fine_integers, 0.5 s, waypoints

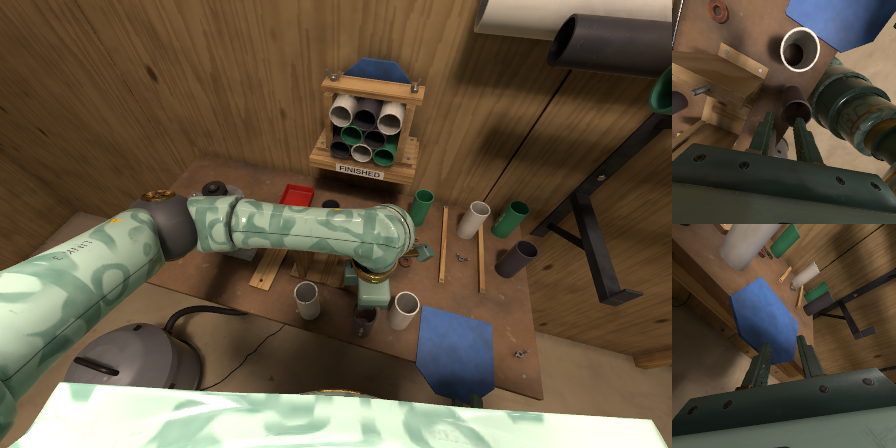R 154 -239 49, 91 -30 -30, 13 -46 88, 36. L 320 -44 150, 0 0 -100, -100 -4 0, 29. Base. Head 3 54. Camera 114 4 664, 59 3 -81, 5 -100 0
15371,-23933,4883,18591,8299,11049,3560,31955,-4429,15002,22603,-21773,-47,2868,0,0,0,537,9425

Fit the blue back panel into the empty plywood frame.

13436,-22539,529,13272,10322,10496,3560,31972,-4443,14995,22602,-21777,-49,2868,-1,10,0,565,9436
